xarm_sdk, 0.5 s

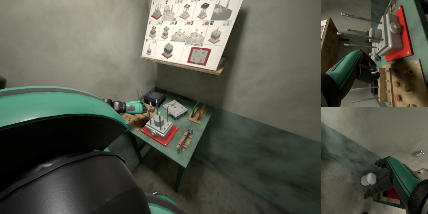R 377 -440 403, 0 0 -100, 100 0 0, 96, tips 15 -12 123, 21 106 124, 4 106 125, -13 107 122, -28 104 102. L 337 496 83, 59 30 -75, -61 78 -16, 9, tips 15 -29 125, 15 -64 125, 6 -44 75, -10 -40 66, -21 -39 60. Base. Head 45 39. Camera 86 60 553, 51 54 -66, 70 -71 -4
right.set_servo_cartesian([377.4, -440.2, 403.3, 180.0, 0.0, 90.0])
right.set_gripper_position(850)
right.move_thumb(14.9, -12.0, 123.1)
right.move_index(21.1, 105.6, 124.2)
right.move_middle(3.9, 106.3, 125.3)
right.move_ring(-12.6, 106.7, 121.6)
right.move_little(-28.2, 104.4, 102.2)
left.set_servo_cartesian([337.5, 496.3, 82.6, -167.7, 39.9, -133.8])
left.set_gripper_position(82)
left.move_thumb(15.0, -29.5, 124.5)
left.move_index(15.1, -63.6, 125.2)
left.move_middle(6.3, -43.9, 74.6)
left.move_ring(-10.0, -40.5, 66.5)
left.move_little(-21.3, -39.4, 59.9)
base.move(0.0, 0.0, 0.0)
head.move(44.8, 39.4)

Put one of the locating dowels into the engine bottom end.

right.set_servo_cartesian([377.7, -440.3, 403.2, 180.0, 0.0, 90.0])
left.set_servo_cartesian([374.4, 510.6, 45.8, -176.0, 39.4, -149.8])
left.move_thumb(14.4, -29.7, 124.1)
left.move_index(14.7, -64.0, 124.9)
left.move_middle(6.1, -44.0, 74.8)
left.move_ring(-10.0, -40.4, 66.6)
left.move_little(-21.0, -39.4, 60.0)
head.move(44.8, 39.3)
